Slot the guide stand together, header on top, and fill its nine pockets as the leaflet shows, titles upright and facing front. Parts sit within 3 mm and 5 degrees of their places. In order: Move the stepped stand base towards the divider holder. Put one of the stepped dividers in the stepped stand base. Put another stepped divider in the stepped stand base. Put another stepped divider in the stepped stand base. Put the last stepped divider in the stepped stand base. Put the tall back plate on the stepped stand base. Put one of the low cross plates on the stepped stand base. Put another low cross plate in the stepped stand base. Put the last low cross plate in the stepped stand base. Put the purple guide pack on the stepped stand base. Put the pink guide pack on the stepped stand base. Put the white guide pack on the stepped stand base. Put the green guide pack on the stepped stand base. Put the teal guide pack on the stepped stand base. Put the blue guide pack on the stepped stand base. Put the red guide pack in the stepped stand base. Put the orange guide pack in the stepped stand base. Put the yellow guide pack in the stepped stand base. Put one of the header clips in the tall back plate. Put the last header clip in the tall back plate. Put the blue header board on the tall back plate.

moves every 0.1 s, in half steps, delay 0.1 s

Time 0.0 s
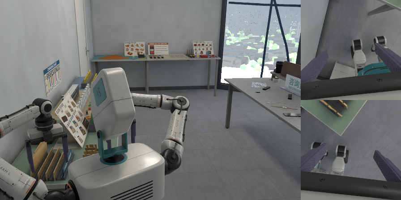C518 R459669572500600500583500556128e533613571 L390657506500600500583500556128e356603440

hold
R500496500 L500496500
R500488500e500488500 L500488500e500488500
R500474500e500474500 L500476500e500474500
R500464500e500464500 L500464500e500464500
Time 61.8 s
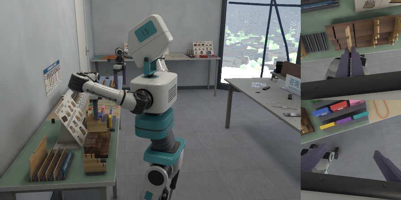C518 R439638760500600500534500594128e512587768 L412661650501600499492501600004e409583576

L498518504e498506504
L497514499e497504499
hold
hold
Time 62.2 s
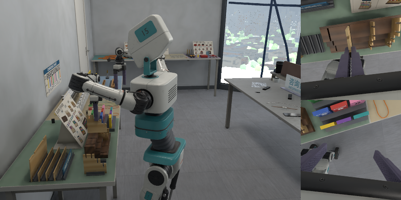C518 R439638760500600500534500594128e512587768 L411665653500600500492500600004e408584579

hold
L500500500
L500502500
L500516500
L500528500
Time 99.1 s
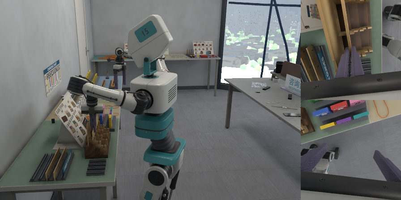C518 R439638760500600500534500594128e512587768 L408679642499600500600501508004e409586571

L500512500
L500510500
L500510500
L501512502
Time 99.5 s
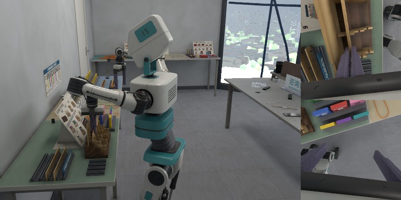C518 R439638760500600500534500594128e512587768 L408682642499600500600501508004e408587572

L500512500
L500510500
L500510500e499498503
L500510500
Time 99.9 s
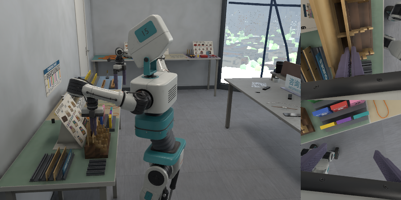C518 R439638760500600500534500594128e512587768 L408685642499600500600501508004e407588572

L500510500
L500512500
L500512500
L500510500
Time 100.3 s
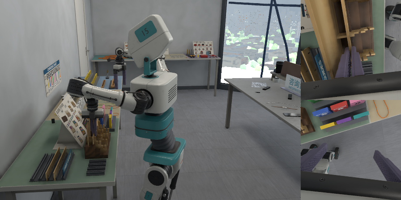C518 R439638760500600500534500594128e512587768 L408687642499600500600501508004e407589573

L500510500
L500508500
L500506500
hold
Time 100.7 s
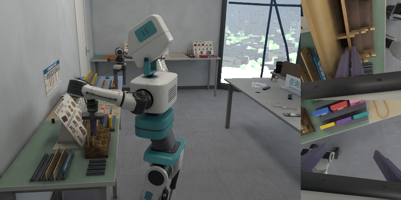C518 R439638760500600500534500594128e512587768 L408689642499600499600501508004e407590574

hold
L500500500
hold
hold
hold
L500500500500500500510
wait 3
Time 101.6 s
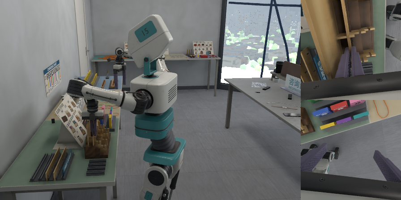C518 R439638760500600500534500594128e512587768 L408689642499600499600501508013e407590574

hold
L500484500
L498462501
L498432501
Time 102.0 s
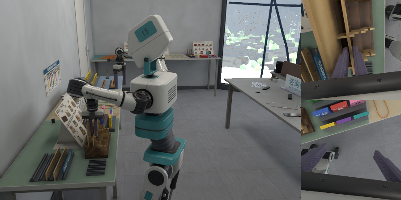C518 R439638760500600500534500594128e512587768 L408686642499600500600501508014e407590573

L501406502e518458480
L502394499e523452480
L499392498e522454483
L490398490e521462478
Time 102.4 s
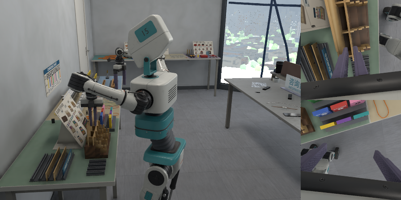C518 R439638760500600500534500594128e512587768 L408666642499600500600501508014e411581569

L480408477e521472471
L463444453e516494453
L444488432500500500503e510516440
L434522421e506530435
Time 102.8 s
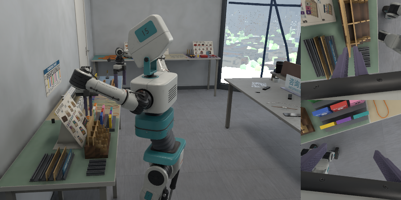C518 R439638760500600500534500594128e512587768 L402650634499600500600501508014e415576562

L434540421e505536441
L438548424e505538448
L439554425e506538455
L440556427e506538462
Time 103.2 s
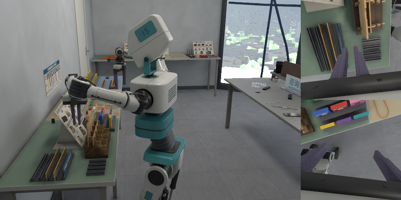C518 R439638760500600500534500594128e512587768 L388658617499600500600500508017e417583549

L440556427500500500503e506536467
L440556427
L441556429
L441556429498500501500
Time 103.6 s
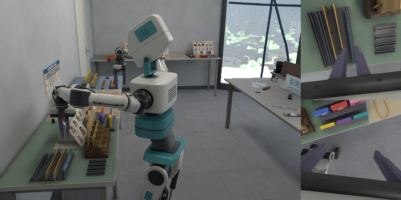C518 R439638760500600500534500594128e512587768 L375671600500600501600500508020e418592540

L441558429
L444562432e498524494
L447568437498500501503
L457564452
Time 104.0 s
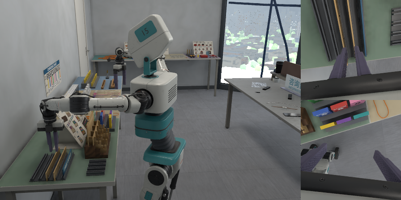C518 R439638760500600500534500594128e512587768 L363684585501600500600499508020e418599538

L471558469
L484544484
L494528495
L499512498
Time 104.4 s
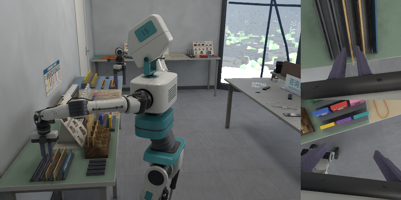C518 R439638760500600500534500594128e512587768 L358696578501600500600499508023e417604539

hold
L501500502
hold
hold
L500512500
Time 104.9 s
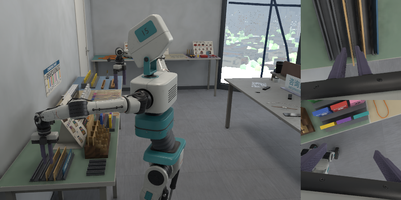C518 R439638760500600500534500594128e512587768 L358697578500600499600500508023e416605539

L500526500503498501500
L501534502
L501534502
L500526500
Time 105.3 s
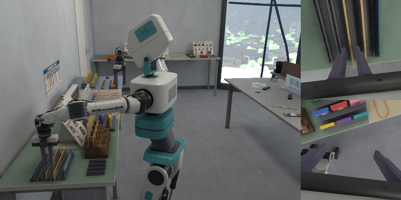C518 R439638760500600500534500594128e512587768 L358702578500600501600500509023e416607539

L500518500
hold
hold
L500500500500500500477
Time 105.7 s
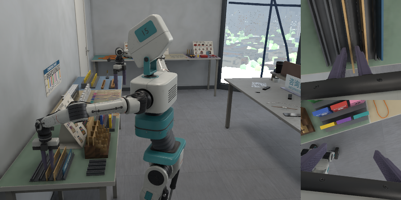C518 R439638760500600500534500594128e512587768 L358706579500600501600500509023e415609540

hold
hold
hold
hold
hold
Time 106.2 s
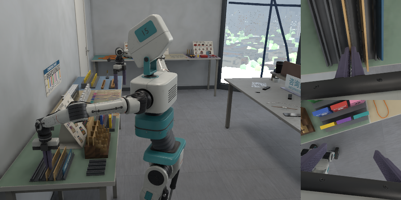C518 R439638760500600500534500594128e512587768 L358706579500600501600500509004e415609540

hold
hold
L500480500
L500454500
L500426500
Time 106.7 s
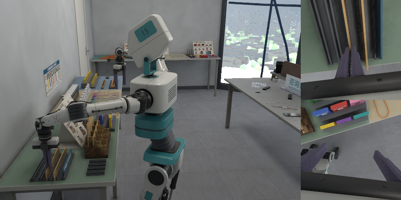C518 R439638760500600500534500594128e512587768 L358703578500600501600500509004e416608540

L501406502
L503398505
L507398507
L513400513
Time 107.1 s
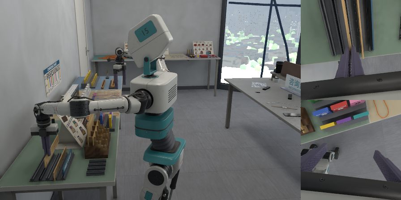C518 R439638760500600500534500594128e512587768 L358682579499600501600501509004e419602536

L520402523e507462503
L529406531
L536412538
L546422549
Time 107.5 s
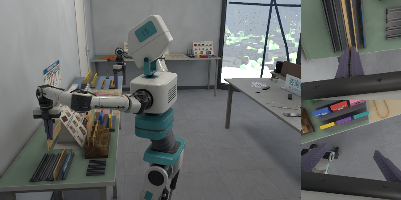C518 R439638760500600500534500594128e512587768 L364661585499600501600501509004e421595536

L551432557
L557444563
L563454568e497468521
L566464571e497466524
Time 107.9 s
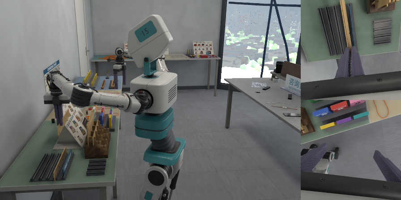C518 R439638760500600500534500594128e512587768 L375647598499600500600501509004e421589538

L568472575e493470529
L569478576e491474533
L569482576e492474537
L571490575e491474543
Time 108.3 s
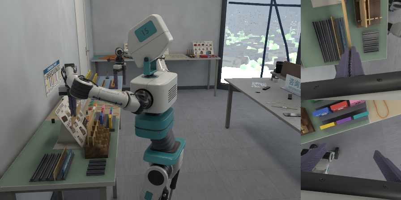C518 R439638760500600500534500594128e512587768 L390641614499600500600501509004e420582544

L571500575e488476547
L567516573e488480550
L565534570e486488553
L556556561502502499500e483500550
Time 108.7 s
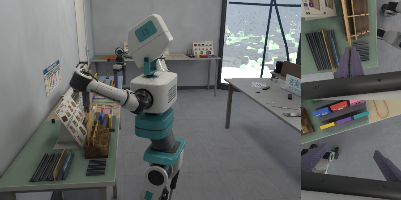C518 R439638760500600500534500594128e512587768 L405642631499600500600501509004e417576555

L545574552e480512545
L533588538e478522539
L524594525e478530532
L513588513e480532521
